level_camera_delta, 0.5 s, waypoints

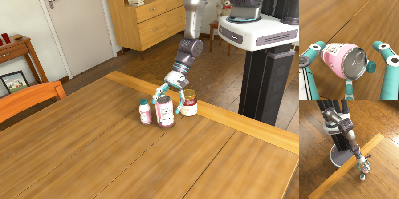R -6 464 644, -52 73 -44, -84 -35 41, 96, tips 0 -55 124, 47 27 124, -47 27 124. Camera 563, -7 56 83, 99 12 0

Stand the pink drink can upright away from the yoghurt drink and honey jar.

R500503499500500500497t500504499i497499499m503499499
